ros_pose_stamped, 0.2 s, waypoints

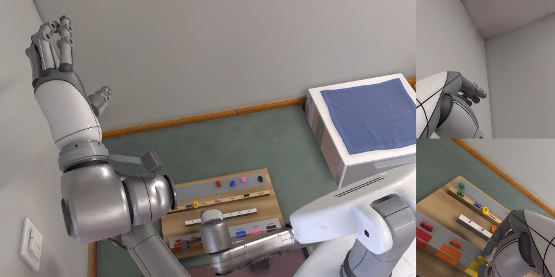R 511 -32 37, 0 0 -100, 81 -58 0, 7, tips 17 34 122, 19 68 123, 7 47 77, -11 44 69. L 503 148 852, 77 -62 -17, -35 -19 -92, 104, tips 9 10 133, 25 -112 135, 6 -113 135, -11 -113 131. Base. Camera -7 313 1235, 52 -39 -76, -66 -75 -8
right_pose: {position: {x: 0.5105, y: -0.0322, z: 0.0372}, orientation: {x: -0.890, y: -0.456, z: 0.000, w: 0.001}}
right_gripper: {position: 0.0072}
right_thumb: {thumb_x: 0.0170, thumb_y: 0.0340, thumb_z: 0.1220}
right_index: {index_x: 0.0185, index_y: 0.0677, index_z: 0.1230}
right_middle: {middle_x: 0.0067, middle_y: 0.0471, middle_z: 0.0769}
right_ring: {ring_x: -0.0110, ring_y: 0.0440, ring_z: 0.0685}
left_pose: {position: {x: 0.5035, y: 0.1481, z: 0.8524}, orientation: {x: -0.452, y: 0.616, z: -0.624, w: 0.163}}
left_gripper: {position: 0.1037}
left_thumb: {thumb_x: 0.0088, thumb_y: 0.0099, thumb_z: 0.1331}
left_index: {index_x: 0.0249, index_y: -0.1124, index_z: 0.1349}
left_middle: {middle_x: 0.0065, middle_y: -0.1126, middle_z: 0.1353}
left_ring: {ring_x: -0.0113, ring_y: -0.1132, ring_z: 0.1313}
base: {forward: 0.0000, left: 0.0000, turn_left: 0.000}

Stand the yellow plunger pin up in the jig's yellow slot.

right_pose: {position: {x: 0.5114, y: -0.0319, z: 0.0404}, orientation: {x: -0.890, y: -0.456, z: 0.000, w: 0.001}}
right_gripper: {position: 0.0071}
right_thumb: {thumb_x: 0.0173, thumb_y: 0.0352, thumb_z: 0.1218}
right_index: {index_x: 0.0179, index_y: 0.0702, index_z: 0.1238}
right_middle: {middle_x: 0.0064, middle_y: 0.0468, middle_z: 0.0786}
right_ring: {ring_x: -0.0110, ring_y: 0.0435, ring_z: 0.0708}
left_pose: {position: {x: 0.5036, y: 0.1481, z: 0.8523}, orientation: {x: -0.452, y: 0.617, z: -0.624, w: 0.164}}
